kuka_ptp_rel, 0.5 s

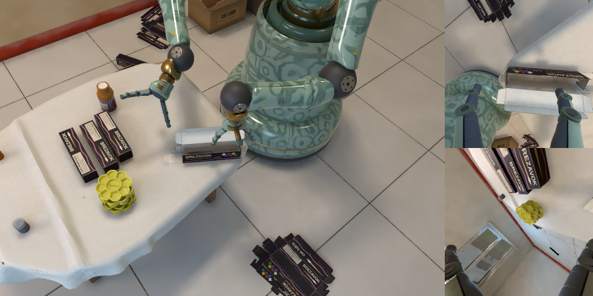R joints 75 16 -92 73 -12 -42 -54, 597 23 141, 84 27 -47, -54 44 -72, 83, tips 0 -71 81, 0 73 80. L joints 41 26 -25 91 35 -103 173, 442 188 101, -9 -2 -100, 86 -51 -7, 83, tips 0 50 96, 0 -49 97. Torso joints 23. Camera 812 540 790, -40 -41 -82, -78 62 6

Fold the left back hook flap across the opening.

R: PTP_REL {A1 -5.02, A2 -8.27, A3 1.24, A4 -17.63, A5 -10.18, A6 8.75, A7 7.13}
L: PTP_REL {A1 -4.98, A2 -9.12, A3 2.77, A4 -10.99, A5 -11.01, A6 9.90, A7 -5.38}
